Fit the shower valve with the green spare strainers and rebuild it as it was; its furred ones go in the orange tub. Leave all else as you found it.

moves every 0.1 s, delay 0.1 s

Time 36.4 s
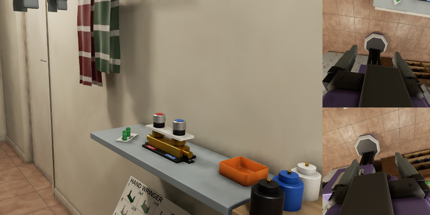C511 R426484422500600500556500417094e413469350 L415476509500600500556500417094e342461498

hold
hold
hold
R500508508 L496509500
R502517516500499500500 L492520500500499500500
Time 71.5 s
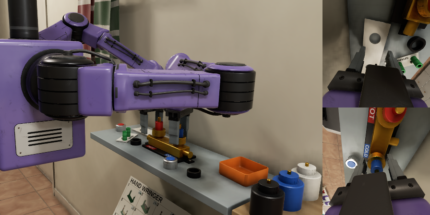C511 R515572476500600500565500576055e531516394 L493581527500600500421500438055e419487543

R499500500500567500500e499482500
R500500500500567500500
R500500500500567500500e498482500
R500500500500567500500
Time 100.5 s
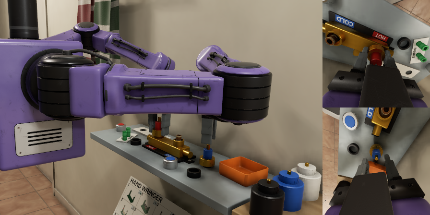C511 R535566459499600500536500593042e532517375 L499572496500600500423500564043e431495540

L500500500500456500500e500485493
L500500500500440500500
L500500500500435500500
L500500499500434500500e501476485
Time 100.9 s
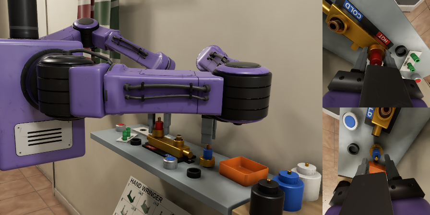C511 R535566459499600500536500593042e532517375 L499572496500600500401500516042e432488536

L500500499500435500500
L500500499500435500500e501478483
L500500500500435500500
L500500500500435500500
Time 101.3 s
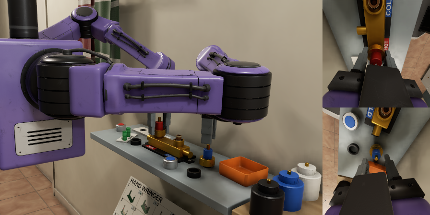C511 R535566459499600500536500593042e532517375 L499572496500600500420500439042e432480530

L500500500500435500500e501478476
L500500500500435500500
L500500500500434500500e502481474
L501500500500435500500
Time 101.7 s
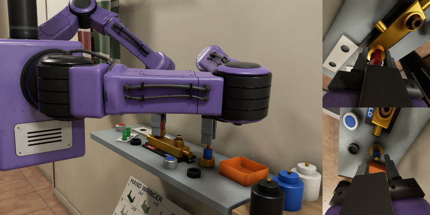C511 R535566459499600500536500593042e532518375 L499572496500600500489500401042e433472521

L501500500500435500500
L501500500500435500500
L500500500500435500500e502486468
L500500500500435500500
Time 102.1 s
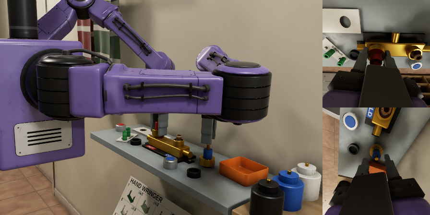C511 R535566459499600500536500593042e532517375 L499572496500600500565500424042e434466509

L500500501500435500500
L500500501500435500500
L500500501500439500500e503494470
L500500501500457500500
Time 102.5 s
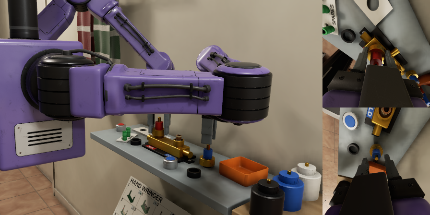C511 R535566459499600500536500593042e532517375 L499572496500600500600500494042e436462497

hold
hold
hold
hold
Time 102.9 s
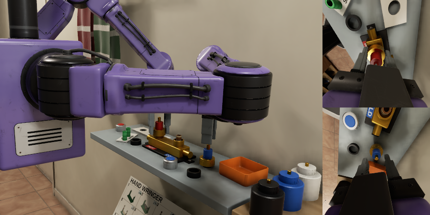C511 R535566459499600500536500593042e532517375 L499572496500600500598500522042e436462495

L500500501500524500513
L500500501500547500500
L500500500500564500500
L500500500500567500500e497510536
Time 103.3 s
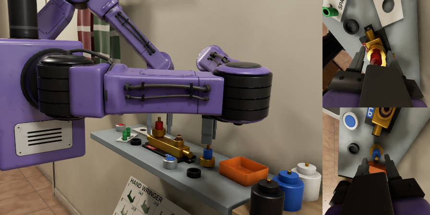C511 R535566459499600500536500593042e532517375 L499572496500600500599500488055e435463501

L500500500500567500500
L500500500500567500500
L500500500500566500500e498516535
L500500500500566500500
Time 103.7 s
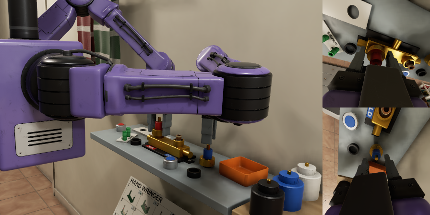C511 R535566459499600500536500593042e532517375 L499572496500600500558500418055e434468514

L500500500500566500500
L500500500500567500500e498521530
L500500500500567500500
L500500500500567500500e498524528
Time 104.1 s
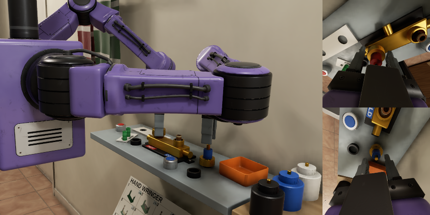C511 R535566459499600500536500593042e532517375 L499572496500600500478500402055e433475525

L500500500500567500500
L500500500500567500500e499525523
L500500500500566500500
L500500500500566500500e499525518
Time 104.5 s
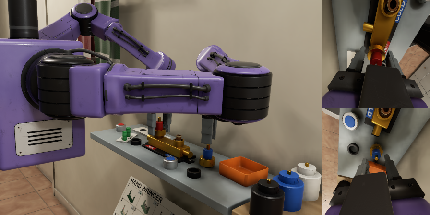C511 R535566459499600500536500593042e532517375 L499572496500600500413500451055e432484533

L500500500500566500500
L500500500500567500500e499525515
L499500500500567500500
L499500500500567499500e499526513
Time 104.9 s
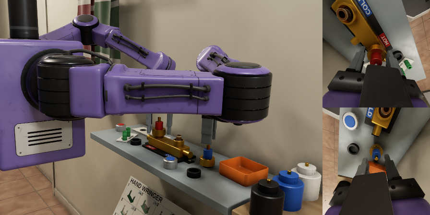C511 R535566459499600500536500593042e532517375 L500572496500600500405500531055e431492539

L500500499500567499500
L500500500500567500500
L500500500500567500500e501524507
L500500500500567500500
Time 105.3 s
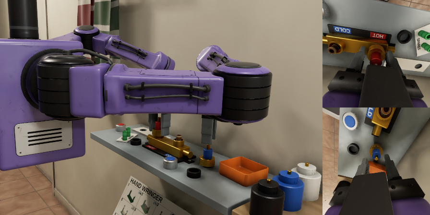C511 R535566459499600500536500593042e532517375 L499572496500600500459500591055e431500542

L500501500500567500500
L500500500500567500500e500522505
L500500500500567500500
L500500500500559500500
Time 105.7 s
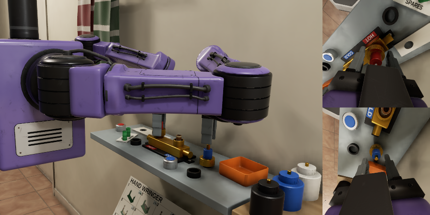C511 R535566459499600500536500593042e532517375 L499572496500600500540500592055e431509544

L500500500500520500500e500507501
L499500500500476500460
L500500500500445500460
L500500499500435500460e500479496
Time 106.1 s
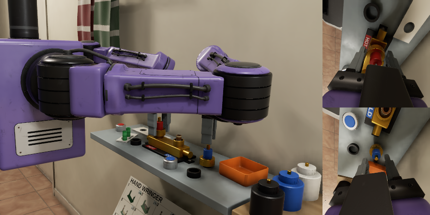C511 R535566459499600500536500593042e532517375 L499572496500600500553500585043e431508544

L500500500500433500490
L500500500500432500490e500481495
L500500500500433500490
L500500500500433500500
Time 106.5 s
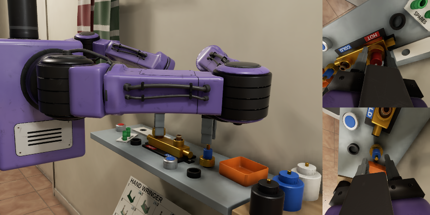C511 R535566459499600500536500593042e532517375 L499572496500600500473500596043e431500542

L500500500500433500500e500477491
L500500500500433500500
L500500500500433500500e501478489
L500500500500433500500
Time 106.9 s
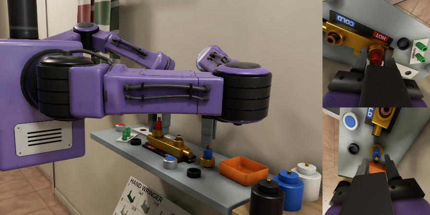C511 R535566459499600500536500593042e532518375 L499572496500600500411500545043e431492538

L500500500500433500500e501477486
L500500500500433500500
L500500500500433500500e501477483
L500500500500433500500
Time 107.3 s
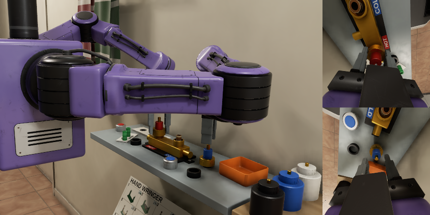C511 R535566459499600500536500593042e532517375 L499572496500600500407500464043e432483533

L500500500500433500500
L500500500500433500500e502477476
L500500500500433500500
L500500500500433500500
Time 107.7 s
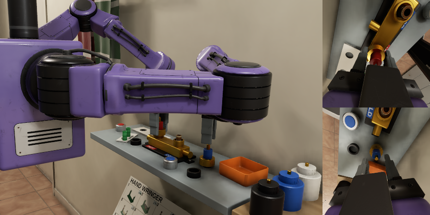C511 R535566459499600500536500593042e532517375 L499572496500600500464500407043e433475525

L500500500500433500500e502480471
L500500500500433500500
L500500500500433500500
L500500500500433500500
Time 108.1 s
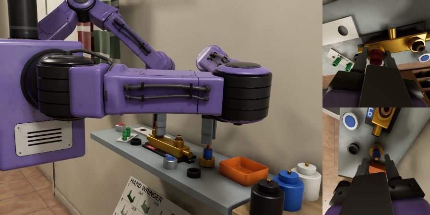C511 R535566459499600500536500593042e532517375 L499572496500600500545500411044e434467513

L500500500500433500500e502487468
L500500500500433500500
L500500500500433500500
L500500500500437500500
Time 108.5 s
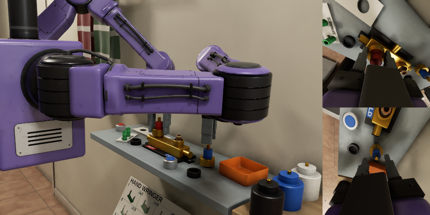C511 R535566459499600500536500593042e532517375 L499572496500600500596500473043e435463501

L500500500500457500500
L500500500500479500500
hold
hold
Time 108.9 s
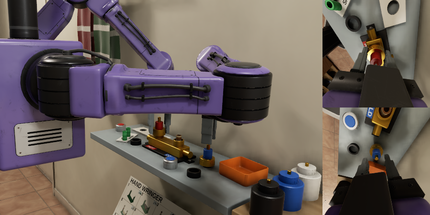C511 R535566459499600500536500593042e532517375 L499572496500600500598500522043e436462495

hold
L500500500500523500512
L500500500500546500500e498505526
L500500500500563500500
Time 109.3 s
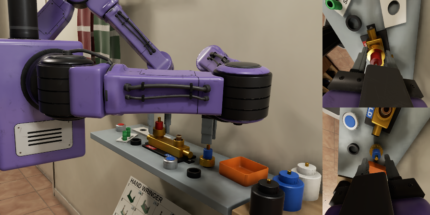C511 R535566459499600500536500593042e532517375 L499572496500600500600500508055e435463499

L500500501500567500500
L500500501500567500500e498512536
L500500500500567500500
L500500499500567500500
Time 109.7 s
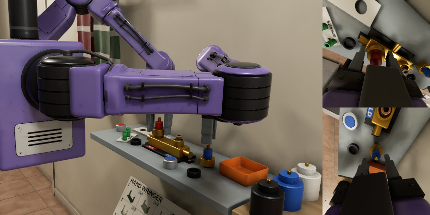C511 R535566459499600500536500593042e532517375 L499572496500600500573500432055e434467512

L500500500500567500500e498518533
L500500500500567500500
L500500500500566500500e498522532
L500500500500566500500
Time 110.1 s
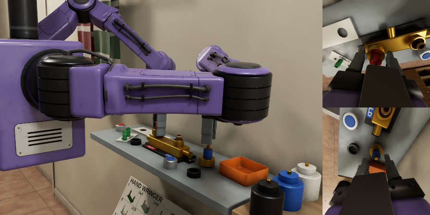C511 R535566459499600500536500593042e532517375 L499572496500600500499500400055e433473523

L500500500500566500500
L500500500500567500500e498524524
L500500500500567500500
L500500500500567500500e499526521
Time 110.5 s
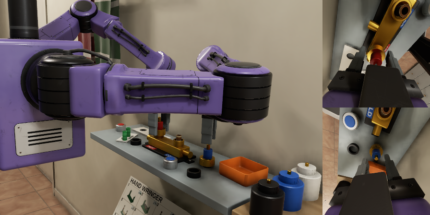C511 R535566459499600500536500593042e532518375 L499572496500600500425500433055e432482532

L500500500500567500500
L500500500500567500500e499525517
L499500500500567500500
L500500500500566500500e499525513
